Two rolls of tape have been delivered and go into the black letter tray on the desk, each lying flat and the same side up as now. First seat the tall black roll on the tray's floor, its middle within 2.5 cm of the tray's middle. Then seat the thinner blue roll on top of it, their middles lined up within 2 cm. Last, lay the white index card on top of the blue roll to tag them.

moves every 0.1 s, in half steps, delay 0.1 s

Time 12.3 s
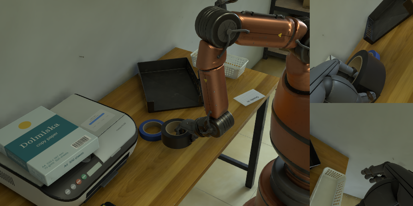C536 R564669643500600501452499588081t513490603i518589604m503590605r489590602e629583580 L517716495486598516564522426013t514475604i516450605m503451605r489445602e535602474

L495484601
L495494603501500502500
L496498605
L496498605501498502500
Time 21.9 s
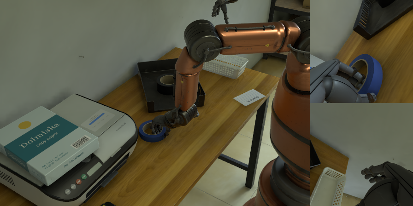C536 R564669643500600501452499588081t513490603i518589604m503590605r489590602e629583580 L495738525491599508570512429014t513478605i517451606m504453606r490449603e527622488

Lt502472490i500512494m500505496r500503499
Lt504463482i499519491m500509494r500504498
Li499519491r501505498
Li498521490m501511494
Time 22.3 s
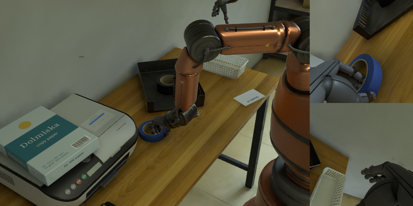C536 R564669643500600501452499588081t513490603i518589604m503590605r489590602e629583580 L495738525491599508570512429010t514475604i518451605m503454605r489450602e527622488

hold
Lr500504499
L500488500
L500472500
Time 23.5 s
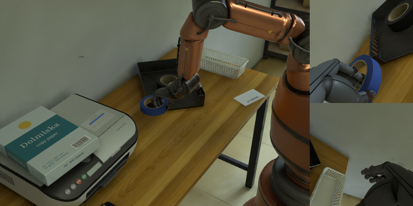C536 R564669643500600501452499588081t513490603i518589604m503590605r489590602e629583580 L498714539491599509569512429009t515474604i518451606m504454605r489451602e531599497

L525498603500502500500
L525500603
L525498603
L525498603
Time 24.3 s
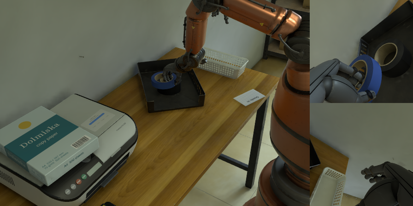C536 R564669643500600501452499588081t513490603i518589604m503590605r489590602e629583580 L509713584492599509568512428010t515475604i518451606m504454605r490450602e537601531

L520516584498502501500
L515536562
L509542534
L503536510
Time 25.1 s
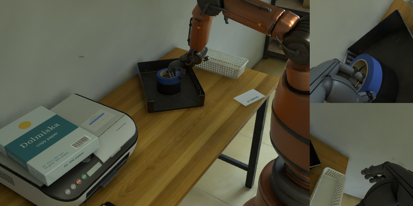C536 R564669643500600501452499588081t513490603i518589604m503590605r489590602e629583580 L514722604492599508567512427010t514475604i519451605m504454605r490450602e543612548

L502502499
L502506499
L500508500
L500508500
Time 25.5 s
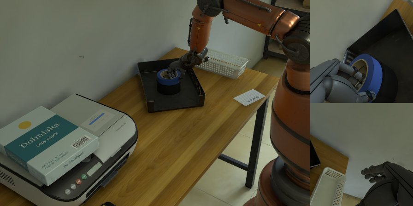C536 R564669643500600501452499588081t513490603i518589604m503590605r489590602e629583580 L514723604492599508568512427010t514475604i519451605m504454605r490450602e543613548

L502508499
L500508497
L499510498
L502498499
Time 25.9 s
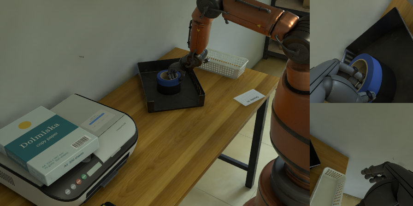C536 R564669643500600501452499588081t513490603i518589604m503590605r489590602e629583580 L513725604491599508568512427010t514475604i519452605m504454605r490450602e543614548

hold
hold
hold
hold
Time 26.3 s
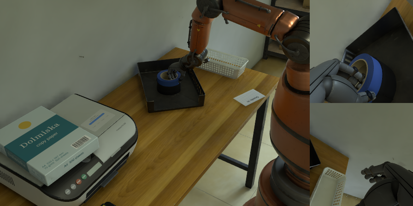C536 R564669643500600501452499588081t513490603i518589604m503590605r489590602e629583580 L514725604492599508568512427010t514475604i519452605m504454605r490450602e543614548

hold
Lt499477491i498514494m500507497r501504499
Lt499494499i499504499m500502500r500501500
Lt500502500i500499500m500499500r500498500
Lt500503500i501496500m500496500r500496500
Lt500505499i501493499m500491499r500493500
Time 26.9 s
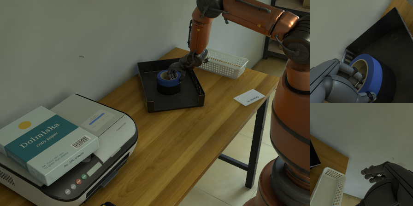C536 R564669643500600501452499588081t513490603i518589604m503590605r489590602e629583580 L514724604492599508568512427013t514477605i518451606m504454606r490449602e543614548

Lt499517499i500483499m500482499r500485500
Lt499526500i500472500m500472500r500478501
Lt499527499i499470500m500467500r500469500
Lt500519499m500476500r500478500
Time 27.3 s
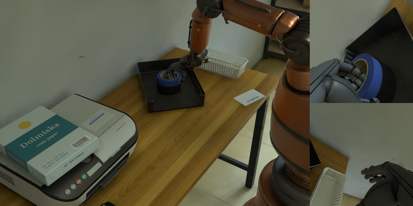C536 R564669643500600501452499588081t513490603i518589604m503590605r489590602e629583580 L514724604492599508567512427046t513492605i519433605m504435606r490434603e543614548

Lm500486499r500486498
Lt500503499i499496499r500495499
hold
L500494500
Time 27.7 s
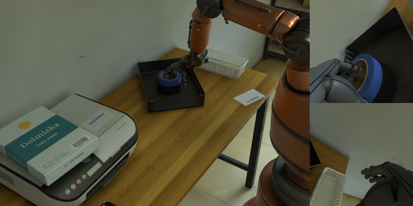C536 R564669643500600501452499588081t513490603i518589604m503590605r489590602e629583580 L514724604492599508567512427081t513511603i518412605m504411605r490411602e543614548

L500484500
L504470499
L516452495
L537446492
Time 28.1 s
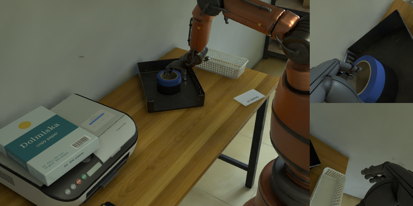C536 R564669643500600501452499588081t513490603i518589604m503590605r489590602e629583580 L514721604492599508568512427081t513511603i517411604m504410605r490410602e543611548

L564462485499502498500
L588482479498504497500
L597494477498506497500
L598498476498506497500
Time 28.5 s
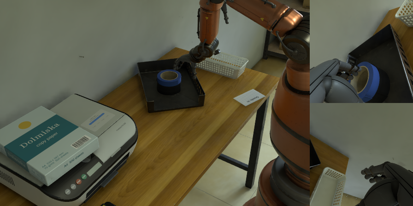C536 R564669643500600501452499588081t513490603i518589604m503590605r489590602e629583580 L527713601493599508567511426081t513511603i517411604m504410605r490410602e547601548

L598498476498504497500
L600498478498504497500
L601500477496504498500
L598500476496504498500
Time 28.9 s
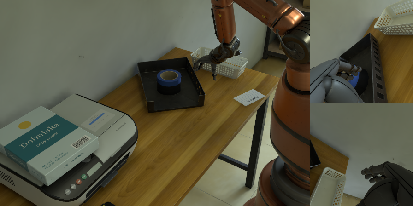C536 R564669643500600501452499588081t513490603i518589604m503590605r489590602e629583580 L548713595495600506564508424081t513511603i517411604m504410605r490410602e552598552

L598502476498504497500
L598510476498506497500e526520533
L593524476498506497500
L588538479498504497500
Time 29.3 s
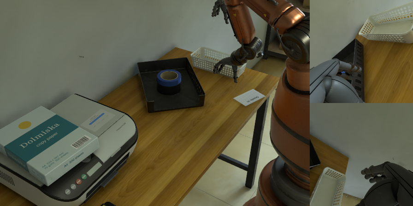C536 R564669643500600501452499588081t513490603i518589604m503590605r489590602e629583580 L570714590496600504561505421081t513511603i517411604m504410605r490410602e559599559

L582552481498504497500
L572562482498504497500
L559564484499504498500
L541558488499504498500
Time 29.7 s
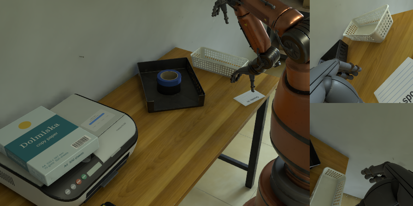C536 R564669643500600501452499588081t513490603i518589604m503590605r489590602e629583580 L587725585498600502559503419081t513511603i517411604m504410605r490410602e566614569

L522546493
L509530498
L502514499
L500504500
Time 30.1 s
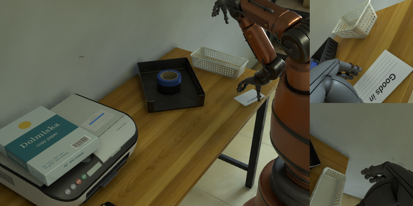C536 R564669643500600501452499588081t513490603i518589604m503590605r489590602e629583580 L593735584499600502557502418081t513511603i517411604m504410605r490410602e570625573

L500500500
hold
L500500500499500498500
L500504503
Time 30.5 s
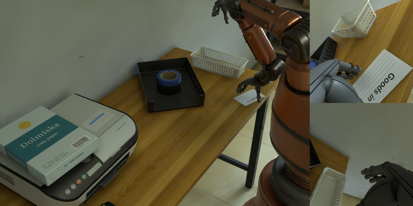C536 R564669643500600501452499588081t513490603i518589604m503590605r489590602e629583580 L593736584499600501557502418081t513511603i517411604m504410605r490410602e570626573

L501508504
L500510503
L501510502497500500500
L500510500
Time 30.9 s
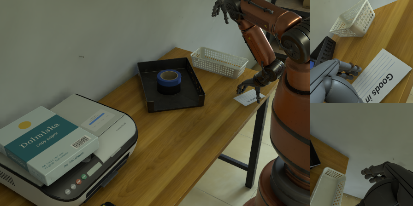C536 R564669643500600501452499588081t513490603i518589604m503590605r489590602e629583580 L593738585500600501557501418081t513511603i517411604m504410605r490410602e570627573

L500510500
L500510500
L500512500
L500500500
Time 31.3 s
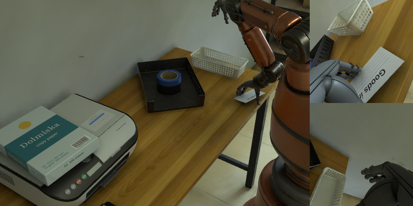C536 R564669643500600501452499588081t513490603i518589604m503590605r489590602e629583580 L593740585500600500557500418081t513511603i517411604m503410605r490410602e571629573

hold
L500498500
hold
hold
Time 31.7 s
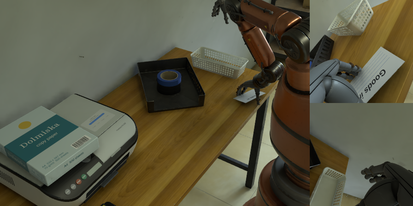C536 R564669643500600501452499588081t513490603i518589604m503590605r489590602e629583580 L593740585500600500557500418081t513511603i517411604m504410605r490410602e571629573

hold
L498502501t500494501i500503501m500504500r500504500
L497504502t500483501i500512501m500513500r500512500
L497504505t500484501m500513500r500512500
L497502505t500486500i500512500m500513500r500511500
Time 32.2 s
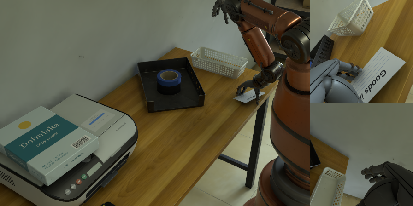C536 R564669643500600501452499588081t513490603i518589604m503590605r489590602e629583580 L593740585500600500557500418078t513504604i517415605m504413605r490415602e571629573

L495502507t500496501i500511500m500513501r500512500
L492502509t500501500i500512500m500509501r500512500
L492502509t500499500i500504500m500500501r500508500
L492502509t500489499m500499500r500499500
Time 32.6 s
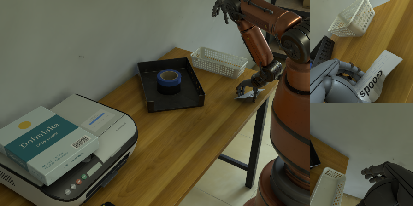C536 R564669643500600501452499588081t513490603i518589604m503590605r489590602e629583580 L592740587500600500557501418056t513496605i517428605m503426605r490430602e570628573

L492500509500500500500t500488500
L492498509t500488500i500502500m500501500r500499500
L492496509t500491499i500505500m500503500r500502500
L493494508t500491499i500506500m500505500r500501500
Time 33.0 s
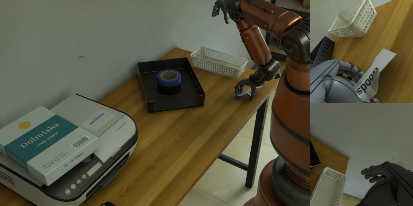C536 R564669643500600501452499588081t513490603i518589604m503590605r489590602e629583580 L590739589500600500557501418047t513487604i517428605m503426605r490430602e570627573

L497492505t500491499i500507500m500505500r500502500
L498492504t500491498i500508499m500505499
Lt500491498i500508499m500506499r500502500
Lt501491498i500508499m500506499r500502500
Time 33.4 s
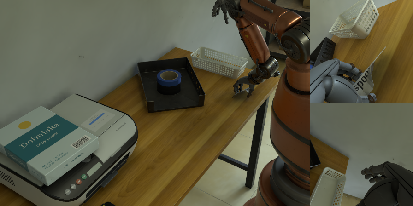C536 R564669643500600501452499588081t513490603i518589604m503590605r489590602e629583580 L589738591500600500557500418032t513477603i517435605m504431605r490432602e569625573

Lt501492499i500507499m500506500r500502500
Lt501492499i500507499m500506500r500503499
L500498500t500494499i500507499m500506500
Lt500495499i500506499m500505499r500502500
